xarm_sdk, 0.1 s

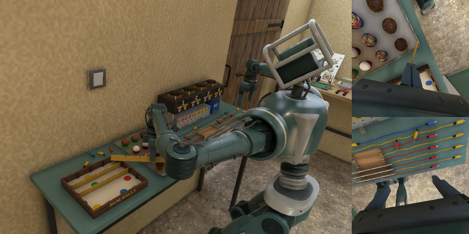R 357 -302 177, 0 -1 -100, 0 -100 1, 110. L 393 373 90, 2 2 -100, -74 67 0, 2. Base. Camera -226 1010 731, 56 -69 -45, -74 -67 10
right.set_servo_cartesian([356.8, -301.9, 177.4, 179.6, 0.2, 0.0])
right.set_gripper_position(850)
left.set_servo_cartesian([392.5, 372.6, 89.7, -179.9, 1.8, -131.9])
left.set_gripper_position(13)
base.move(0.0, 0.0, 0.0)

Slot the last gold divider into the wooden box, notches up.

right.set_servo_cartesian([356.9, -301.9, 177.3, 179.6, 0.2, 0.1])
left.set_servo_cartesian([397.2, 413.6, 89.7, -180.3, 2.1, -118.9])
left.set_gripper_position(0)
base.move(-0.1, 0.0, 0.0)
